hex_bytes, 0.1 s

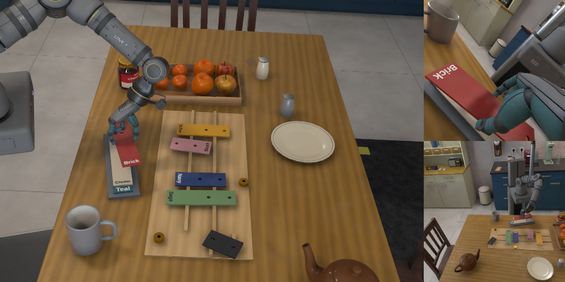R -193 930 1102, 5 99 -13, -94 1 -33, 31, tips 12 9 105, 12 68 105, 5 38 53. Base. Camera 1027, 3 64 77, 100 -5 0

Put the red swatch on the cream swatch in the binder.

7C68288237F2805840CD3800800800800800800800800800800800800
